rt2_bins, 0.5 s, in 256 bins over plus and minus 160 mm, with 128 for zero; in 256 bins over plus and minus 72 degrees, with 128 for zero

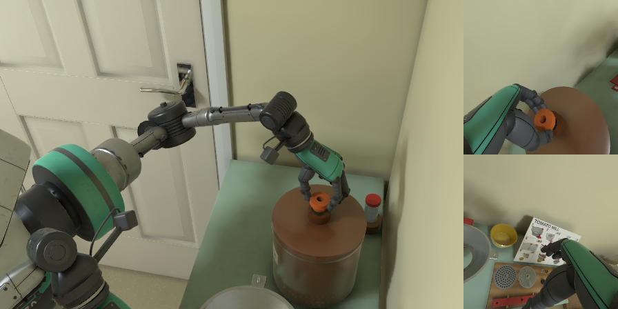R 429 38 396, 0 0 -100, 100 0 0, 96, tips 15 -12 123, 21 106 124, 4 106 125, -13 107 122, -28 104 102. L 398 549 270, 0 -2 -100, -96 -29 1, 34, tips 16 -20 124, 25 -69 126, 6 -69 125, -10 -43 56, -22 -42 51. Base. Camera 774 -119 1109, -50 54 -68, 76 64 -5

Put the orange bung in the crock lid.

0 128 128 128 128 128 128 0 128 128 128 128 128 128 128 128 128 128 128 128 128 128 128 128 128 115 128 128 128 203 128 128 128 128 128 128 128 128 128 128 128 128 128 128 128 128 128 128
